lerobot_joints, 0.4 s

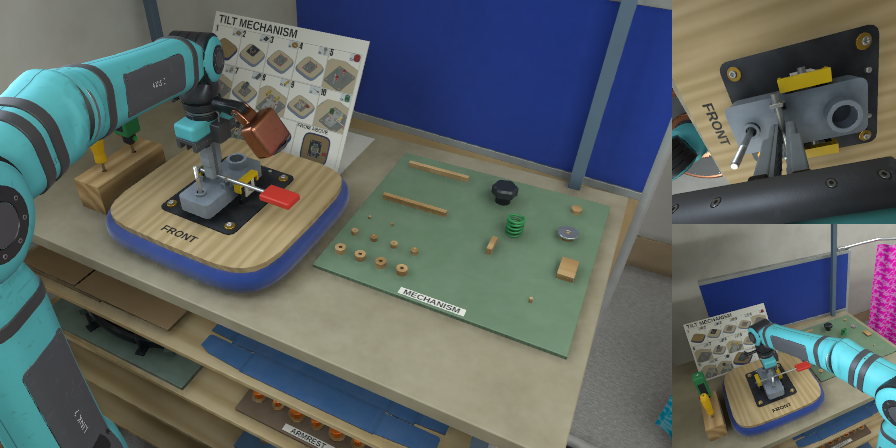R joints 25 -6 109 0 77 109, 543 -227 131, 0 0 -100, 72 -70 0, 7. Base. Camera -415 -235 739, 76 -18 -63, -25 -97 -1
{"j1.pos": 25.2, "j2.pos": -5.7, "j3.pos": 108.8, "j4.pos": 0.0, "j5.pos": 76.9, "j6.pos": 109.1, "grip.pos": 6, "forward.pos": 0.0, "left.pos": 0.0, "turn_left.pos": 0.0}

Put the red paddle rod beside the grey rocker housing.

{"j1.pos": 25.1, "j2.pos": -5.4, "j3.pos": 110.1, "j4.pos": -0.2, "j5.pos": 75.5, "j6.pos": 109.0, "grip.pos": 0, "forward.pos": 0.1, "left.pos": 0.0, "turn_left.pos": 0.0}
